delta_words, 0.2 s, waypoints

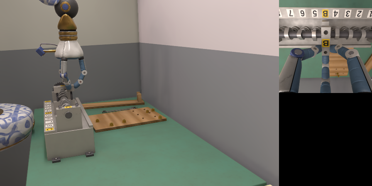R -241 176 955, -4 100 1, 20 0 98, 16, tips 0 -16 146, 14 9 147, -12 7 146. Base. Camera 353, -1 22 98, 100 4 0

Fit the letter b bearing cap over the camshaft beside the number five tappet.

R left 1 down 3 tipaway 0 close 15t500511495i487490492m511495495
